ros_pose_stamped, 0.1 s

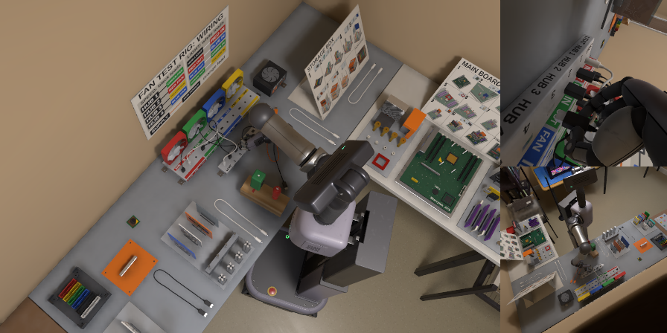R 405 -340 853, 79 -27 -55, 35 94 5, 5, tips 13 27 91, 15 50 93, 5 39 51, -9 37 46. Base. Camera 221 376 2443, 7 -36 -93, -95 -30 5
pose: {position: {x: 0.4048, y: -0.3398, z: 0.8528}, orientation: {x: 0.168, y: 0.863, z: -0.064, w: 0.473}}
gripper: {position: 0.0051}
thumb: {thumb_x: 0.0131, thumb_y: 0.0267, thumb_z: 0.0910}
index: {index_x: 0.0151, index_y: 0.0503, index_z: 0.0929}
middle: {middle_x: 0.0053, middle_y: 0.0385, middle_z: 0.0511}
ring: {ring_x: -0.0091, ring_y: 0.0368, ring_z: 0.0458}
base: {forward: 0.0000, left: 0.0000, turn_left: 0.000}

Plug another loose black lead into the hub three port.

pose: {position: {x: 0.4046, y: -0.3404, z: 0.8520}, orientation: {x: 0.167, y: 0.860, z: -0.065, w: 0.477}}
gripper: {position: 0.0000}
thumb: {thumb_x: 0.0152, thumb_y: 0.0443, thumb_z: 0.0810}
index: {index_x: 0.0195, index_y: 0.0308, index_z: 0.0787}
middle: {middle_x: 0.0051, middle_y: 0.0386, middle_z: 0.0513}
ring: {ring_x: -0.0092, ring_y: 0.0369, ring_z: 0.0460}
base: {forward: 0.0000, left: -0.0001, turn_left: 0.000}
